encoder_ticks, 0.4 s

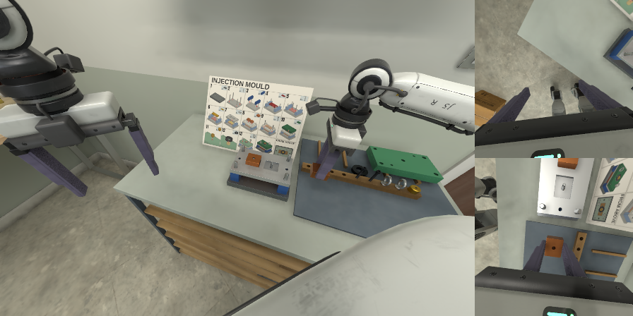R joints 94 87 -86 122 -86 97 -12, 340 -393 124, -1 -1 -100, 74 -67 0, 41. L joints 108 31 -87 98 107 -100 69, 436 115 223, 0 0 -100, 0 -100 0, 128. Torso joints 377. Base. Camera 145 -33 489, 65 -28 -70, -39 -92 0
3118,3033,1071,3438,1075,3155,1912,41,3272,2400,1061,3166,3263,912,2836,128,377,0,0,2048

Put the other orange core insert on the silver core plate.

3148,2822,1062,3329,1093,3161,2013,31,3272,2401,1061,3167,3264,913,2836,128,377,0,0,2048
